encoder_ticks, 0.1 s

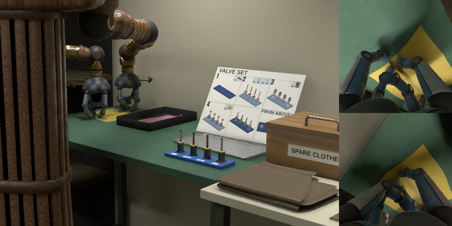R joints 18 85 -108 46 98 -73 -117, 892 -190 860, 0 -1 -100, -82 57 0, 0, tips 0 35 115, 23 0 179, 0 -8 139, -22 0 179. L joints 11 77 -94 75 78 -82 -60, 730 -70 859, 0 0 -100, 57 82 0, 16, tips 0 18 180, 37 0 178, 0 -18 179, 26 0 114. Torso joints 337. Base. Camera -1744 -708 1377, 97 11 -20, 12 -99 0
2248,3012,817,2572,3167,1215,713,0,0,35,115,23,0,179,0,-8,139,-22,0,179,2174,2919,977,2900,2931,1112,1371,16,0,18,180,37,0,178,0,-18,179,26,0,114,337,0,0,2048

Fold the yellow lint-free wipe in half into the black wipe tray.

2248,3014,819,2571,3167,1212,712,0,0,34,121,23,0,179,0,-13,130,-22,0,179,2173,2918,978,2900,2933,1113,1370,16,0,17,179,38,1,179,0,-18,179,26,0,114,337,0,0,2048
